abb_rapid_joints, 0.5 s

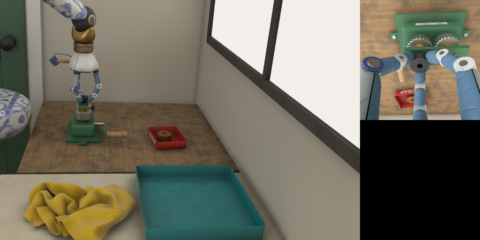R joints 66 39 84 128 -48 58 -12, 400 5 138, 0 0 -100, 53 85 0, 22, tips 0 -19 146, 17 9 146, -16 10 146. Torso joints 523. Base. Camera 444 -1360 586, 19 92 -35, 98 -17 8
MoveAbsJ [66.0,39.4,83.5,127.9,-48.2,57.8,-12.0], vmax, fine, tool0;
g_MoveTo 21.9;
Set_thumb [0.0,-19.0,145.5];
Set_index [17.1,8.5,145.9];
Set_middle [-16.0,9.7,145.9];
Set_torso [522.5];
Set_base [0.0,0.0,0.0];

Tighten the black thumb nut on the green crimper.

MoveAbsJ [59.7,24.9,70.3,128.2,-33.2,47.4,43.5], vmax, fine, tool0;
g_MoveTo 7.2;
Set_thumb [0.0,-7.6,140.0];
Set_index [-0.4,2.1,137.1];
Set_middle [-0.8,-1.0,136.9];
Set_torso [524.3];
Set_base [0.2,0.0,0.0];
